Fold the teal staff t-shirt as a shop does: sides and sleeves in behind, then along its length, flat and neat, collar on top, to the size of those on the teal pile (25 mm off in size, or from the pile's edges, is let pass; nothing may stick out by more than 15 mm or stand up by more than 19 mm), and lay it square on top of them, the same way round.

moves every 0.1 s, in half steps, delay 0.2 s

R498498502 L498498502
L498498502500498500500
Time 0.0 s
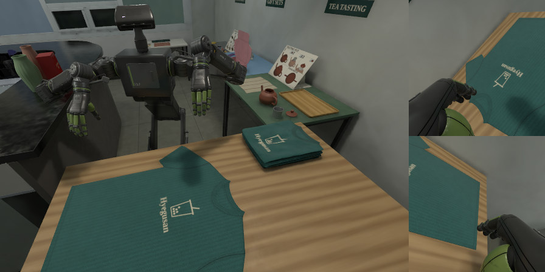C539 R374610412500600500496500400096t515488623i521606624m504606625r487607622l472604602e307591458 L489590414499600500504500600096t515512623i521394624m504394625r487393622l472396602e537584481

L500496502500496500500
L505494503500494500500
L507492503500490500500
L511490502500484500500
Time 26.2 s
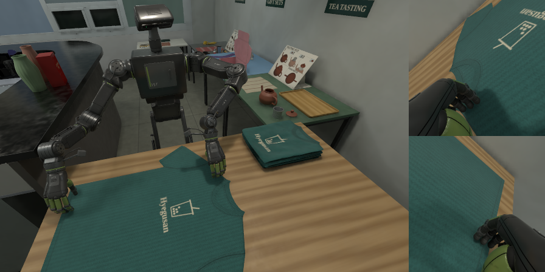C539 R359664355500600500526500403060t515509625i521584626m504584625r488585622l472587609e344630451 L503664393500600500475500597060t515491625i521416626m504416625r488415622l473414609e537582474

L500506502
Le495498497
hold
hold
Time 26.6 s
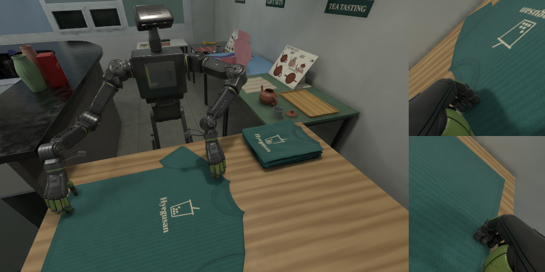C539 R359665355500600500526500403060t515509625i521584626m504584625r488585622l472587609e344630451 L503665393500600500475500597060t515491625i521416626m504416625r488415622l473414609e537582474

R500500502 L500500502
R502502502 L502502502
hold
L501500504
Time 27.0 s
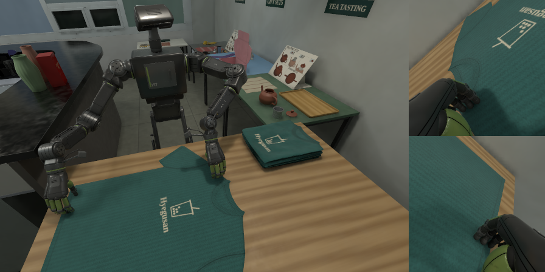C539 R359665355500600500526500403060t515509625i521584626m504584625r488585622l472587609e344630451 L503665393500600500475500597060t515491625i521416626m504416625r488415622l473414609e536582474

hold
hold
R500500502 L502500502
R500504502 L502504502
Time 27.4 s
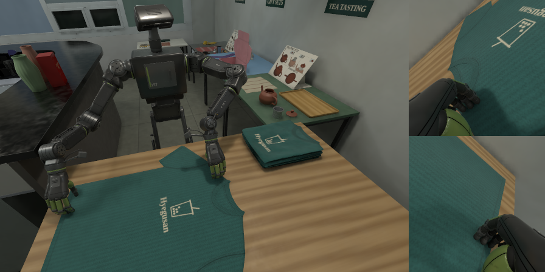C539 R359665355500600500526500403060t515509625i521584626m504584625r488585622l472587609e344630452 L503666393500600500475500597060t515491625i521416626m504416625r488415622l473414609e536583474

hold
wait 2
R501504504 L500500502
R501506504 L500504502
hold
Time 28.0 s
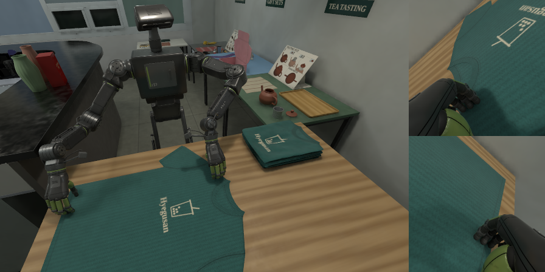C539 R359666355500600500526500403060t515509625i521584625m504584625r488585622l472587609e344631452 L503666393500600500475500597060t515491625i521416626m504416625r488415622l473414609e536583474

Rt500501499
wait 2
Rt500506500i500495500m500495501r500495500l500494500 L500502502t500496500i500505500m500505500r500505500l500506500
R501504504 L500504502
Rt500506500i500495500m500495500r500495500l500494500 L500506502i500505500m500505500r500505500l500506500
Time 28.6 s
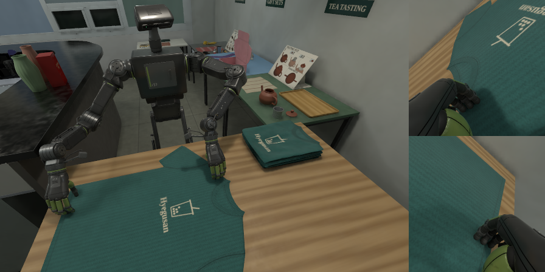C539 R359666355500600499526499403060t515509624i521584625m504584625r488585622l472587609e344631452 L503667393500600500475500597060t515491625i521416625m504416625r488415622l473414609e536584474

R501504504t500505500i500495500m500495500r500495500l500494500 Lt500496500i500505500m500505500r500505500l500506500
Ri500495500m500495500r500495500l500494500 Li500505500m500505500r500505500l500506500
Rt500504500i500495500m500495500r500495500l500494500 Lt500496500i500505500m500505500r500505500l500506500
Rt500504500i500495500m500495500r500495500l500494500 Lt500495500i500505500m500505500r500505500l500506500
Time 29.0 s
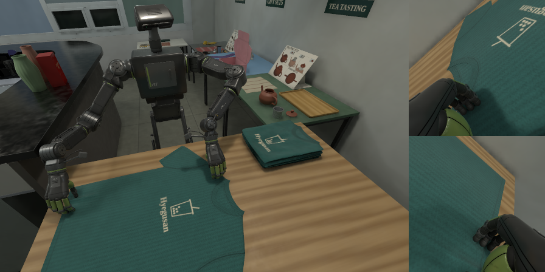C539 R359666355500600499526499403048t515516624i521579626m504579625r488578622l472577609e344631452 L503667393500600500475500597052t515488625i521421626m504421625r488422622l473423609e536584474

Ri500495500m500495500r500495500l500494500 Li500505500m500505500r500505500l500505500
Rt500504500i500494500m500495500r500495500l501495500 Lt500495500i500506500m500505500r500505500l500505500
Ri500494500m500495500r500495500l501495500 Lt500494500i500506500m500505500r500505500l500505500
Rt500504500i500494500m500495500r500494500l500495500 Lt500494500i500506500m500505500r500505500l500505500
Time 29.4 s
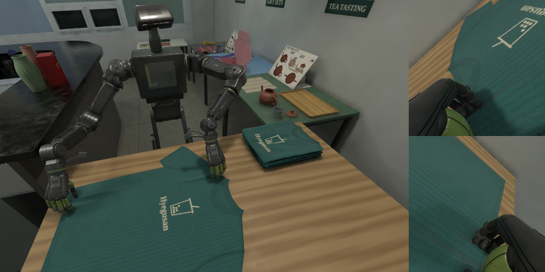C539 R359666355500600499526499403040t515519624i521574626m504573625r488571622l472570609e344631452 L503667393500600500475500597044t515485625i521425626m504427625r488429622l473430609e536584474

Rt500504500i500494500m500495500r500494500l500495500 Lt500493500i500506500m500505500r500505500l500505500
Rt500504500i500494500m500495500r500494500l500495500 Lt500493500i500506500m500505500r500505500l500504500
Rt500504500i500493499m500495500r500494500l500495500 Lt500493500i500507500m500505500r500505500l500504500
Rt500505500i500493499m500495500r500494500l500495500 Lt500492500i500507500m500505500r500505500l500504500
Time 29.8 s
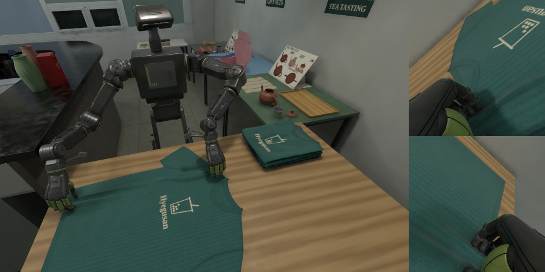C539 R359666355500600499526499403030t515522624i521568626m504567625r488564622l472564609e345631452 L503667393500600500475500597033t515480625i521431626m504433625r488435622l472436609e536584474

Rt500505500i500494500m500495500r500494500l500495500 Lt500492499i500507499m500505500r500505500l500504500
Rt500505500i500495500m500495500r500494500l500495500 Lt500492499i500508499m500505500r500506500l500505500
Rt499506500i500494500m500495500r500494500l500495500 Lt500493500m500505500r500506500l500505500
Rt499507500i500493500m500495500r500494500l500495500 Lt500494500i500505500m500505500r500506500l500505500
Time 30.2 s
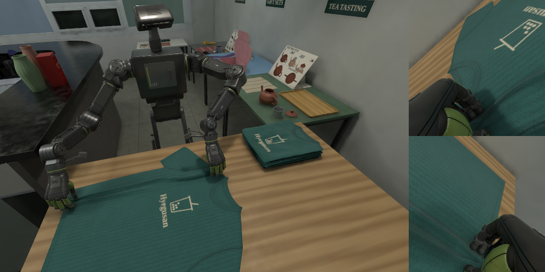C539 R359666355500600500526500403021t516526625i521561626m504562625r488557622l472557609e345631452 L503667393500600500475500597019t515472625i521438626m504439625r488441622l472441609e536584474

Rt500507500i500494500m500495500r500494500l500495500 Lt500494500i500505500m500505500r500506500l500505500
Rt500507500i500493500m500495500r500495499l501496500 L501506504t500492499i500506500m500505500r500506499l500505500
Rt500508500i500492499m500494500 Lt500492499i500507499m500506499r500505499
Rt500509499i500492498m500494500 Lt500497499i500508499m500506500
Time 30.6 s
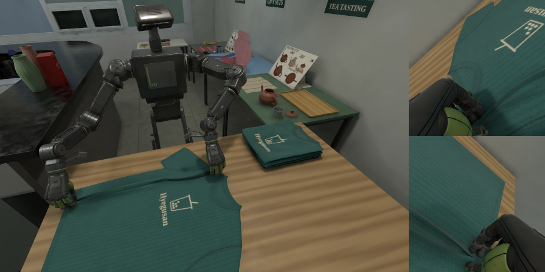C539 R359666355500600500526500403009t515531625i521555626m504556626r487549622l472551609e345630451 L503667393500600500475500597008t515467625i521444626m504444626r488449622l472448609e536584474

Rt500504499m500494499l500499500 Lt500497499i500503499m500506499
Rt501512496i499495498m500497498 Lt500494499i500503499m500502499
Rt502526491i498488495m500494496 Lt501481495i499508497m500504498r500501500
Rt504538484i498483492m501492495 L501506506t503469488i498515494m501507496l500501500
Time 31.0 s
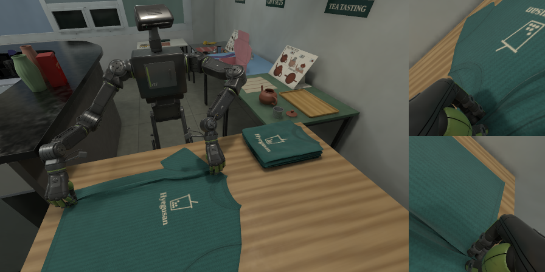C539 R359666355500600500526500403003t515532626i521550625m504551626r488547621l473549609e345630451 L503667392500600499475501597006t515468626i521447626m504448626r487452621l472450609e536584474

R500498502t505541481i498481491m501490495 L501500504t504461481i498520490m501510494
R500490500 L503490504i498521490
R498474500 L502474502
R498458502 L502460502
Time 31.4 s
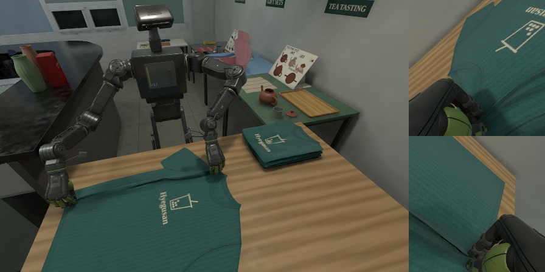C539 R359665355500600500526500403001t514535625i521549625m504551626r488547621l472549609e345630451 L503667393500600500475500597003t515465625i520447626m505448626r487452622l472451609e536583474

R500448502 L503452504t504463482e505468507
R500448502 L503448504
R500452500 L502452502
R500456500 L502458502
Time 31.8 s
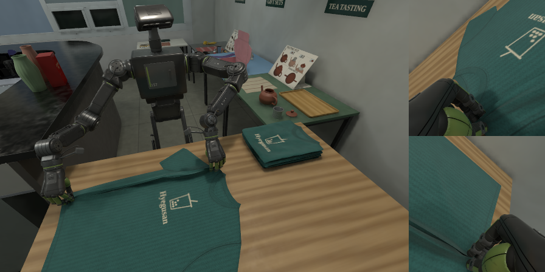C539 R359657354500600500526500403001t515535626i521549625m504552626r488547621l472549609e343627450 L503658393500600500475500597003t516465625i523447626m505447626r487451622l472451609e538577475

R500466502 L502468502
R500476502 L502478502
R500488502 L502488502
R500494502
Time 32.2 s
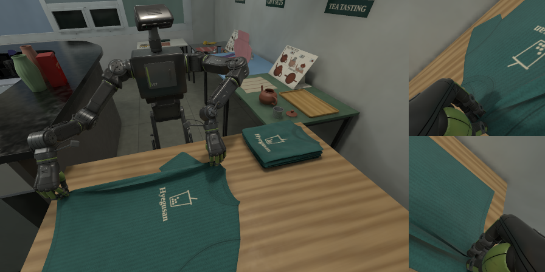C539 R359649354500600500526500403001t515535626i521549625m504552626r488547621l472549609e343625448 L503651393500600500475500597003t516465625i523447626m505447626r487451622l472451609e538574476

hold
L501498504
hold
hold
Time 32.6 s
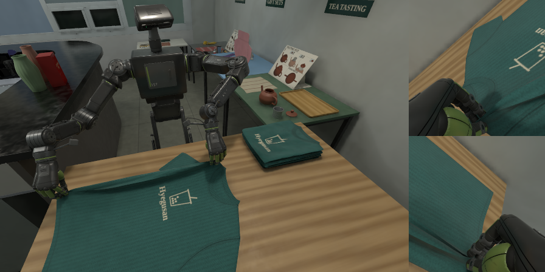C539 R359649354500600500526500403001t515535626i521549625m504552626r488547621l472549609e343624448 L503650393500600500475500597003t516465625i523447626m505447626r487451622l472451609e538574476

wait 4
R502490502 L502492502
R502484500 L502486500
R502474500498500500500 L504476497498500500500
R502466498 L504466497496500501500
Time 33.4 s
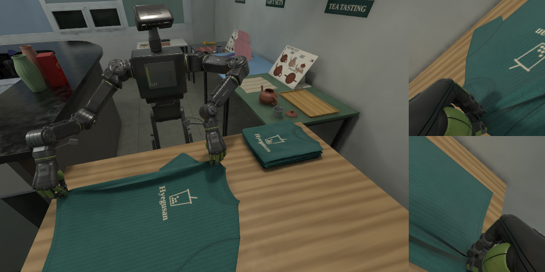C539 R359647354500600500526500403001t515535626i521549625m504552626r488547621l472549609e343624447 L503648392500600500475500597003t516465625i523447626m505447626r487451622l472451609e539573477

R503456495496500499500 L503456495496498499500e496478501
R503450493 L503450495496500499500e496476501
R503444491496500499500 L503444493496500499500e499478504
R504438491496500499500 L504440491496500499500e497474505
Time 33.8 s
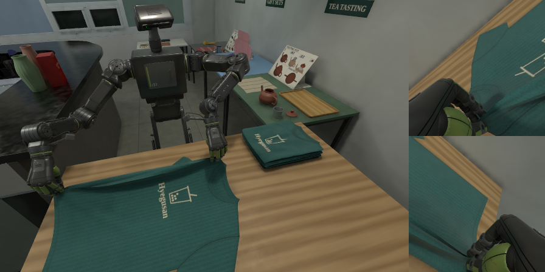C539 R359639352500600498526498403001t515535626i521549625m504552626r488547621l472549609e343620445 L504640391501600497474503597003t516464625i523447626m505447626r487451622l472451609e539569478

R504434491496500499500 L504436491496500499500
R504432491494500499500 L504434491496500499500
R504432491494500499500 L506432491494500499500
R504432489494500499500 L506432491494500499500
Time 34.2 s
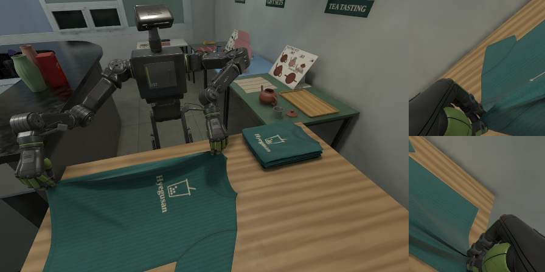C539 R360625349501600494526494404001t515535625i521549625m504552626r488547621l472549609e344614441 L505627388502600494474506596003t516464625i523447626m505447626r487451622l472451609e538563479

R504434489496500499500 L504436491496500499500e492474503
R504438491496500499500 L503438491496500499500e490474502
R503442493496500499500 L505442493496500499500e492480501
R503446495496500499500 L505448495496500499500e492484499
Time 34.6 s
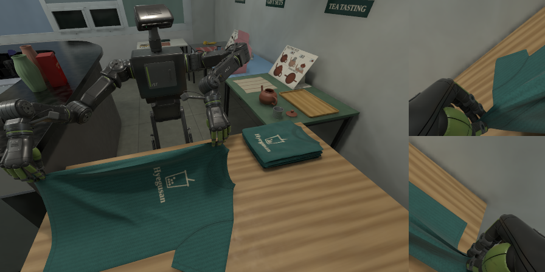C539 R361611346502600490525490404001t515535625i521549625m504552626r488547621l472549609e346606437 L505612385503599490475510596003t516464625i523446626m505447626r487451622l472451609e537558480

R503454495496500499500 L503454495496500499500
R503462495496500501500 L504464497496500499500i496521490
R504472497 L504474497
R502482500498500500500 L502484500
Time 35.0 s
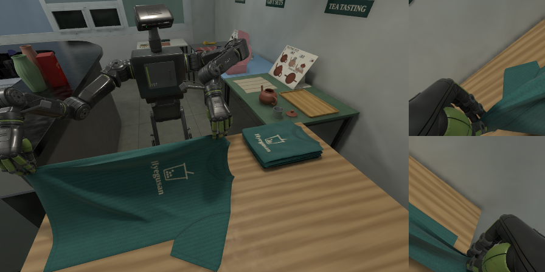C539 R361602345503599488525487404001t515535625i521549625m504552626r488547621l472549609e348600434 L506603383504599487475513596003t516464625i523446626m505447626r487451622l472451609e536555481

R500490502 L502492502
R501494504
hold
L501498504
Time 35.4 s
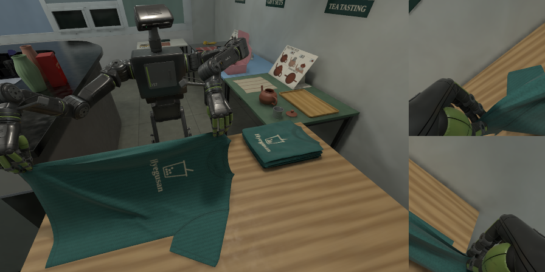C539 R361600344503599487525487404001t515535625i521549625m504552626r488547621l472549609e348599434 L506601383504599487475514596003t516464625i523446626m505447626r487451622l472451609e536554481

hold
hold
hold
hold
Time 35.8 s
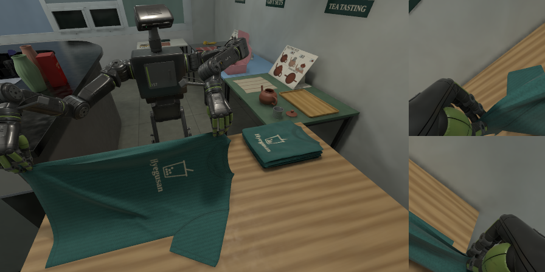C539 R361600344503599487525487404001t515535625i521549625m504552626r488547621l472549609e348599434 L506601383504599487475514596003t516464625i523446626m505447626r487451622l472451609e536554481

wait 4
R503506495496500499500 L503506495496500499500
R504516491493500497500 L504516491492500499500
R506522489491498497500 L506522489492500499500
R504522491489500498500 L506522491491500497500
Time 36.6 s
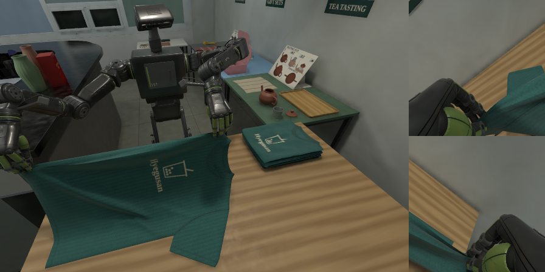C539 R361601343504599485525485404001t515535625i521549625m504552626r488547621l472549609e348601434 L506602382504599485475516595003t516464625i523446626m505447626r487451622l472451609e536555481

R502524498489500498500 L503526495489500498500
R498524502489500498500 L500526502489500498500
R498526511489500498500 L500526512489500498500e509508504
R497528519491500497500 L499528518489500498500
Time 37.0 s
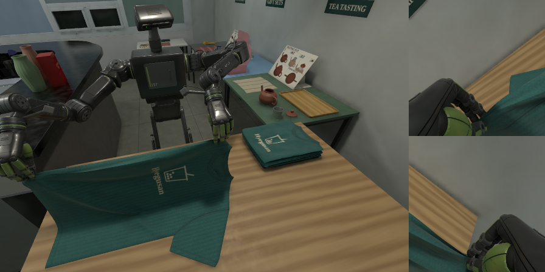C539 R362607341506597478525477406001t515535625i521550625m504552626r488547621l472549609e347608437 L507608379506597478475522594003t516464625i523446626m505447626r487451622l472451609e538559480

R495530527491500497500 L497530527489500496500
R492530534489500498500 L494534534489500496500
R491530540489500498500 L491532540489500498500m500512494
R490530545489500498500 L490530545489500498500
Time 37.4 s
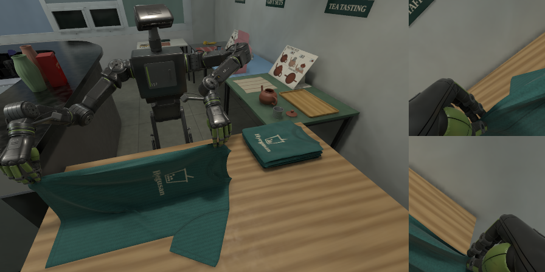C539 R361614345508595471525470408001t515535625i521550625m504552626r488547621l472549609e342618444 L506615383508595471476530592003t516463625i523446627m505446626r487451622l472451609e541561483

R488530547489500498500 L490530546489500498500
R490532546489500498500 L490532548489500498500e514520512
R490532545489500498500 L490536546489500498500
R489534543491500497500 L491536542489500498500
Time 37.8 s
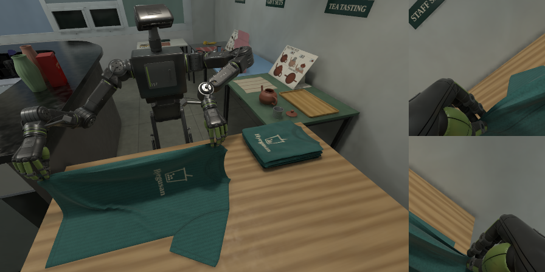C539 R358621354509592463524462411001t515535625i521550625m504552626r488547621l472549609e336629456 L504622392510592463477538589002t516463625i523445627m503446626r487452622l472451609e546566487

R491534542491500497500 L491536540491500497500
R493534540489500498500 L491534540491500497500
R491534538489500498500 L493534540489498498500
R491534538489500498500 L493534538489498498500e504530499
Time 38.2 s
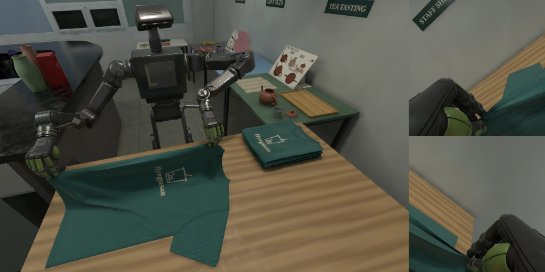C539 R356629363511589456523455414001t515535625i521550626m504552626r488547621l472549609e333637469 L501630401511589456478545586002t516463625i523445627m503446626r487452622l472451609e549573488

R491534538491500497500 L491534538489500498500i496523490e502524498
R493532538491500497500 L491532538489500496500e502532500
R493532538491500497500 L492534536491500497500e502532500
R493530538491500497500 L492532536491500497500
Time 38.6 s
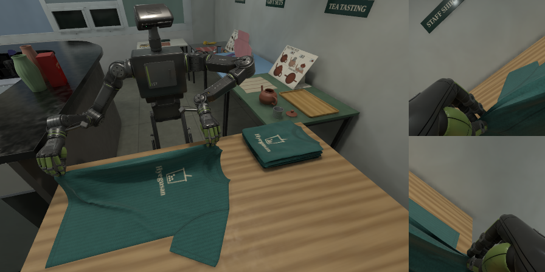C539 R354637370513585449522448418001t515536625i521550626m504552626r488547621l472549609e333644482 L499638409513585449478553582002t516462625i523444627m503446626r487452622l472451609e549580488

R490524534489500498500 L492524534491500497500
R492530534494500499500 L494530534494500499500
R492526532494500499500 L493526532494500499500
R493522530494500499500 L493524532493500497500
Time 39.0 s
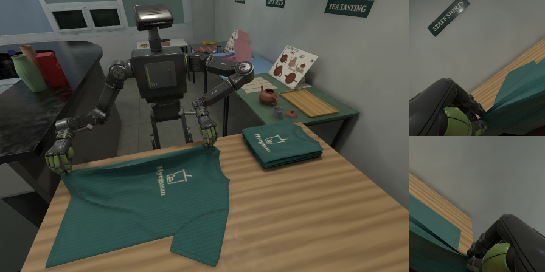C539 R352644378515581444521442421001t515536625i521550626m504553627r488547621l472549609e334648494 L497645416515581444479558579002t516462625i522444627m503446626r487452622l472451609e549587488

R495520527494500499500 L495522527493500497500
R494520525494500499500 L496522525494500499500e502540512
R494518523496498499500 L496518523496500499500
R496514521496498499500 L496514521496500499500
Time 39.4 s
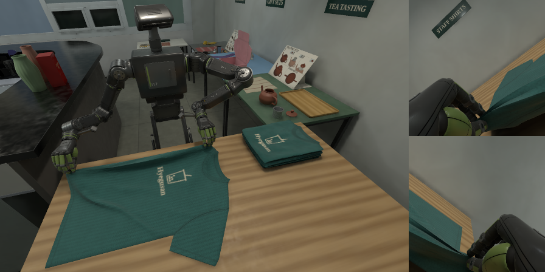C539 R351649384515578440520438424001t514536625i521550626m504553627r488547621l472549609e334649503 L496650422516578440480562576002t516462624i522444627m503446627r487452622l472451609e549594489

R498506513 L496506513
hold
R500498502
hold
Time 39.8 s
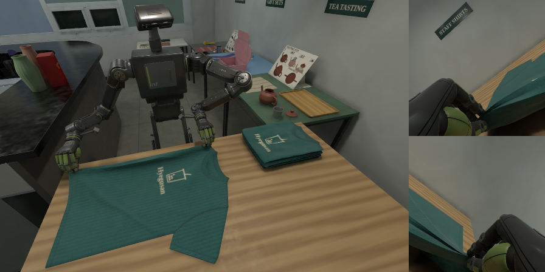C539 R350652387516577438520436426001t515536625i521550626m504553627r488547621l472549609e334649507 L495653426516577438481564574002t516462624i522444627m503446627r487452622l472451609e549598490

hold
hold
hold
hold
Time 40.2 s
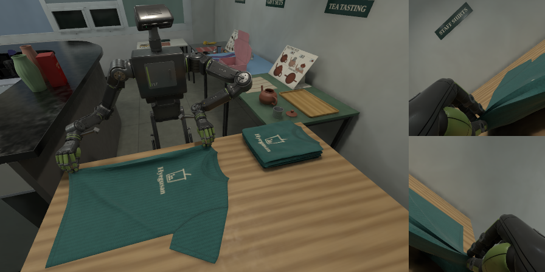C539 R350652387516577438520436426001t515536625i521550626m504553627r488547621l472549609e334649507 L495653425516577438481564574002t516462624i522444627m503446627r487452622l472451609e549597490

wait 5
R497504509 L500506510
R497510517 L497512519e500524510
R494514525 L494516525e503534518
R493518530 L495518527
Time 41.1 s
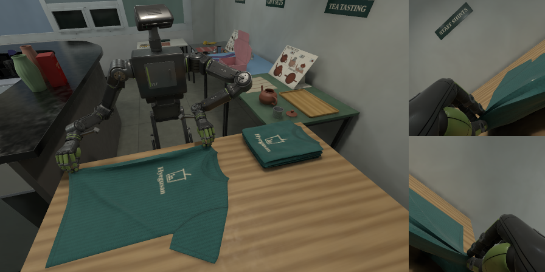C539 R349653388517577438520436426001t515536625i521550626m504553627r488547621l472549609e333649509 L495654427516577438481564574002t516462624i522444627m503446627r487452622l472451609e549600491

R493518532 L495518529
R493518532 L492520534e499530514
R492518534e502494536 L492518534e500536522
R492516536e502494536 L494516534e500532520
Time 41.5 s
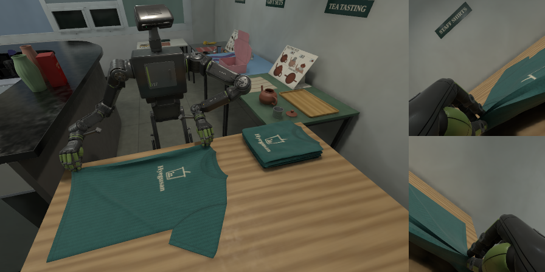C539 R348657394517577438520436426001t514536625i521550626m504553627r488547621l472549609e332647516 L493658433516577438481564574002t516462624i522444627m503446627r487452622l472451609e549606494

R492514534e498490535 L494516534e500532520
R492512532e495488531 L493514532e500532524
R493510528e497490527 L493510528e500528522
R496506521e498492523 L496508523e499522518
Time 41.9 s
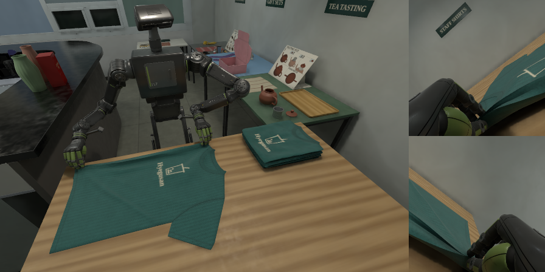C539 R346661401516577438520436426001t514536625i521550626m504553627r488547621l472549609e332645524 L491662440516577438480564574002t516462624i522444627m503446627r487452622l472451609e549613499

R498502513e498494513 L498504513
Re499496504 L501500504
hold
hold
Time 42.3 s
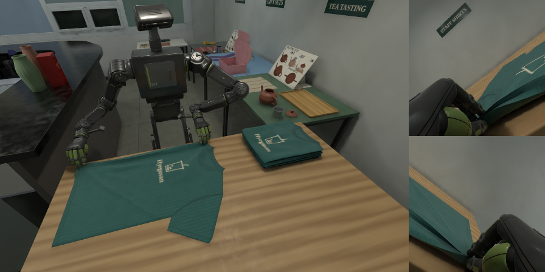C539 R345662405517577438520436426001t514536625i521550626m504553627r488547621l472549609e332644527 L490664444516577438481564574002t516462624i522444627m503446627r487452622l472451609e549616501

hold
R500498500
hold
L502500498
hold
L500500500
